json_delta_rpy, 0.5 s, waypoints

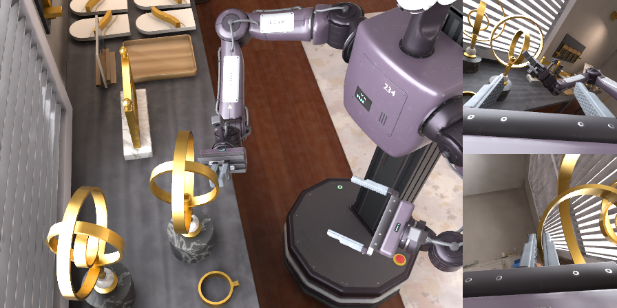R 600 5 306, 54 72 44, 84 -52 -17, 9. L 417 218 358, 50 -86 -8, -77 -48 42, 110. Camera 875 539 1223, -30 -51 -81, -87 49 1

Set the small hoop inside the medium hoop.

{"right": {"position": {"x": -0.1, "y": 0.1, "z": -0.7}, "rotation": {"roll": 0.1, "pitch": 0.0, "yaw": 0.0}, "grip": 0.21}, "left": {"position": {"x": 0.4, "y": 0.1, "z": -0.2}}}
